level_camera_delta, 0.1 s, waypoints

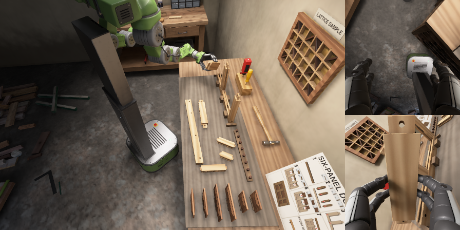R 241 800 1089, 74 16 -66, -47 82 -33, 49, tips 18 -32 146, 18 32 146, -18 32 146, -18 -33 146. L -210 758 1414, 0 100 0, 64 0 -77, 126, tips 18 74 147, 18 -74 147, -18 -74 147, -18 74 147. Base. Camera 989, -6 78 62, 100 8 0

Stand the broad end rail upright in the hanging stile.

R524491517464472515485t500527491i500462485m500462485r500539485 L500500500500500500500 B500500500
